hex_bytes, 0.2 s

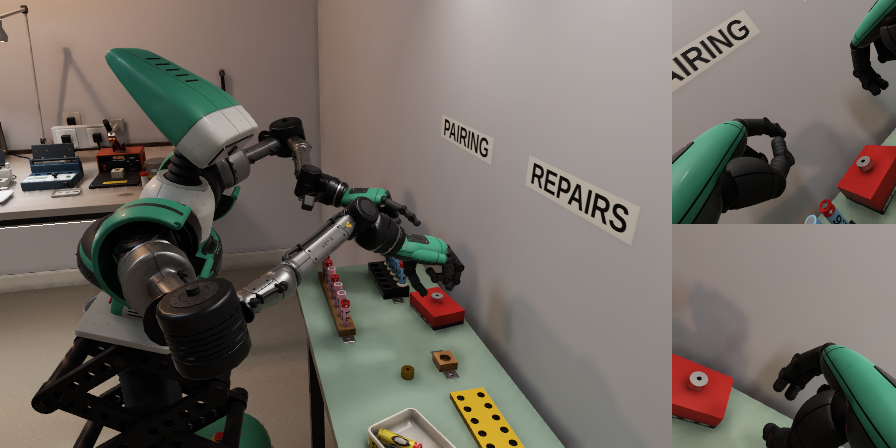R 180 475 828, 28 96 9, 95 -29 13, 32, tips 15 23 125, 24 71 125, 6 70 125, -10 40 66, -21 39 59. L 121 454 1026, 56 82 -14, -79 58 20, 0, tips 33 -78 94, 29 -110 121, 5 -40 65, -10 -38 58, -22 -37 54. Base. Camera 1402, 0 39 92, 100 1 0

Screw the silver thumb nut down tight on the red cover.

7017A574B7478696E3A9E8008008008008008008008008008008008008008008008027F67FA800800800FFF800800800800800800800800800800800800800800800800800800
